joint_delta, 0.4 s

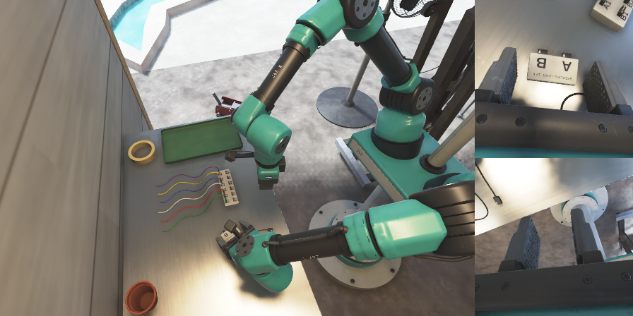R joints -10 40 90 156 -56 44, 620 -79 124, -1 0 -100, -33 -95 0, 37. L joints -7 58 73 52 40 73, 757 9 23, 26 -78 -57, -95 -30 -1, 75. Camera 823 278 774, -19 -57 -80, -94 34 -2

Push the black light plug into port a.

L499501499500499501460
